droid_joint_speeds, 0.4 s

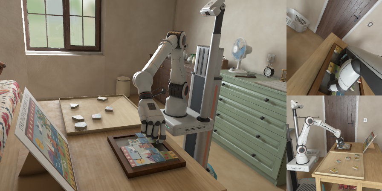R joints -35 15 107 34 48 -96, 463 426 23, 1 3 -100, 7 100 3, 28, tips 24 33 155, 24 101 157, 9 64 89, -14 60 80, -31 59 72. Torso joints 324. Base. Camera 939 1238 529, -43 -86 -30, -90 43 7

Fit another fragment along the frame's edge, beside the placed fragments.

[0.00, -0.02, -0.02, -0.04, 0.03, 0.03, 0.80, -0.003, 0.001, 0.000, -0.002, 0.000, 0.000, 0.000, -0.003, 0.031, 0.000, -0.003, 0.024, 0.002, -0.006, 0.018, 0.000, 0.000, 0.000, 0.000]
